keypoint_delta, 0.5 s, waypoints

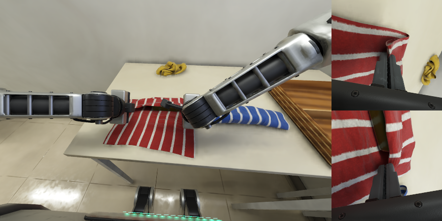R 87 350 305, 5 74 67, 6 -67 74, 2. L -152 350 324, 5 75 66, 6 -67 74, 2. Base. Head 3 49. Camera 386, 0 75 66, 100 0 0

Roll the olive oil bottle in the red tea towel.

R500495505500521474505477524 L500494506502479524498523475 B500500500 E500500
